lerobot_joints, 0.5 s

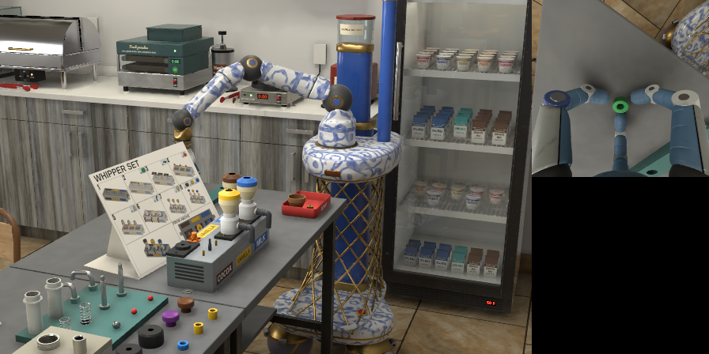R joints 77 66 38 73 -43 55 -121, 387 -474 -1, 1 -1 -100, 0 100 -1, 34, tips 0 -25 133, 21 12 132, -21 13 132. Torso joints 539. Base. Camera 2714 782 818, -89 -36 -28, -37 93 0
{"j1.pos": 76.5, "j2.pos": 65.7, "j3.pos": 37.9, "j4.pos": 72.7, "j5.pos": -42.8, "j6.pos": 55.0, "j7.pos": -121.2, "grip.pos": 24, "thumb_x.pos": 0.0, "thumb_y.pos": -25.1, "thumb_z.pos": 132.8, "index_x.pos": 21.4, "index_y.pos": 12.0, "index_z.pos": 132.3, "middle_x.pos": -21.5, "middle_y.pos": 12.6, "middle_z.pos": 132.5, "t1.pos": 538.8, "forward.pos": 0.0, "left.pos": 0.0, "turn_left.pos": 0.0}

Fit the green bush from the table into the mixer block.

{"j1.pos": 76.5, "j2.pos": 65.8, "j3.pos": 37.9, "j4.pos": 72.7, "j5.pos": -42.8, "j6.pos": 55.0, "j7.pos": -121.2, "grip.pos": 11, "thumb_x.pos": 0.0, "thumb_y.pos": -16.4, "thumb_z.pos": 132.5, "index_x.pos": 13.1, "index_y.pos": 7.7, "index_z.pos": 132.1, "middle_x.pos": -13.0, "middle_y.pos": 7.5, "middle_z.pos": 132.3, "t1.pos": 538.7, "forward.pos": 0.0, "left.pos": 0.0, "turn_left.pos": 0.0}
